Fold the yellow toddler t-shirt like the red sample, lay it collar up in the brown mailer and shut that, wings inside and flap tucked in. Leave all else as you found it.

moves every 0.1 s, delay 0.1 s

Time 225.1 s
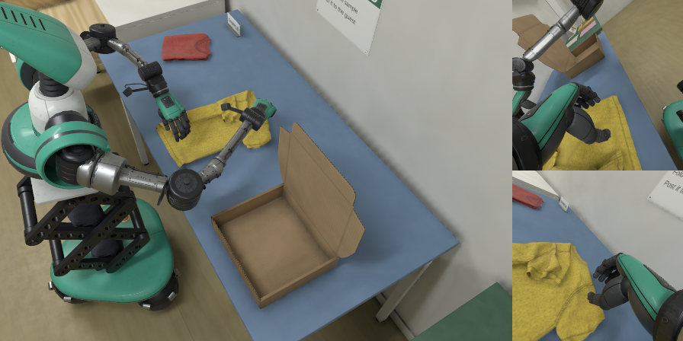C552 R512774525499595531541472587030t515524625i521569625m504570625r487570621l472572609e458735419 L436773508506599488438513578060t515491625i521415626m504416625r487415622l472413610e365740596

R511500464500505500500 L508500478500505500500 B500507527
R512500464500505500500 L509500478500505500500e524502489 B500507527
R512499463500506500500 L509499478500505500500e522500489 B500508526
R512499464500505500500 L508499478500505499500e521501489 B500507526
R511500464500505500500 L508499478500505499500 B499507526
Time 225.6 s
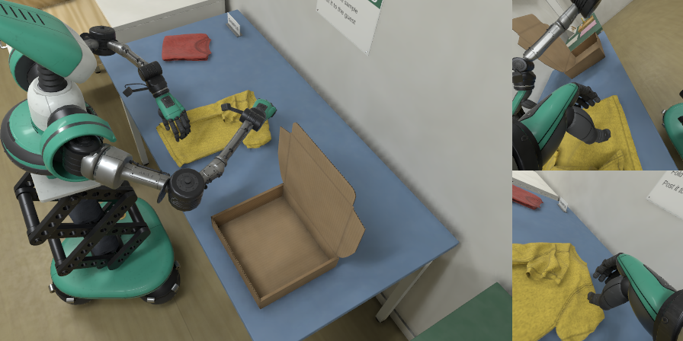C552 R512774525499595532541472587030t515524625i521569625m504570625r487570621l472572609e459734418 L436773508506599488438513577060t515491625i521415626m504416625r487415622l472413610e365741596

R511501464500505501500 L509500478500505500500 B499507526
R512499464500505501500 L509499478499505500500 B500507526
R511499466499505500500 L508500479499505500500 B500507526
R511500466499505500500 L508500479500505500500 B500507525
R510500467500505500500 L507500479500505500500 B500507524
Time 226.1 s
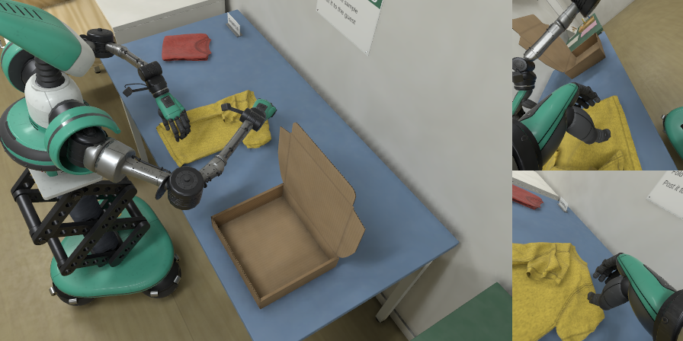C552 R512774525499595531541472587030t515524625i521569625m504570625r487570621l472572609e458732419 L436773508506599488438513577060t515491625i521415626m504416625r487415622l472413610e363743593

R510499467500505500500 L507499480500505499500 B500506524
R510500469500504500500 L508499481500504499500 B500506523
R510500469500504500500 L507499481500504499500 B500506522
R510500471500504500500 L507499482500504500500 B500506521
R509500473500504501500 L506500483500504500500 B500505521
